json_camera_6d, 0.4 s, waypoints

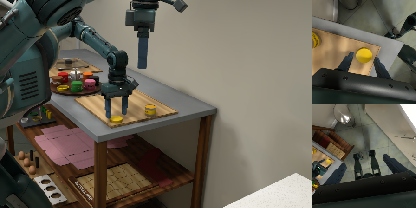R -33 -115 877, -6 94 35, 2 35 -94, 110. L -151 35 1339, -6 94 34, -79 17 -60, 60. Base. Camera 1368, 6 -94 -35
{"right": {"position": [-0.033, -0.115, 0.877], "rotation": [0.998, 0.053, 0.037, 0.016, 0.349, -0.937], "gripper": 0.110}, "left": {"position": [-0.151, 0.035, 1.339], "rotation": [0.616, 0.309, -0.725, -0.785, 0.166, -0.597], "gripper": 0.060}, "base": [0.000, 0.000, 0.000]}

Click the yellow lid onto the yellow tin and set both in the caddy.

{"right": {"position": [-0.033, -0.115, 0.877], "rotation": [0.998, 0.054, 0.037, 0.016, 0.349, -0.937], "gripper": 0.110}, "left": {"position": [-0.152, 0.050, 1.345], "rotation": [0.617, 0.309, -0.724, -0.785, 0.167, -0.597], "gripper": 0.060}, "base": [0.000, 0.000, 0.000]}
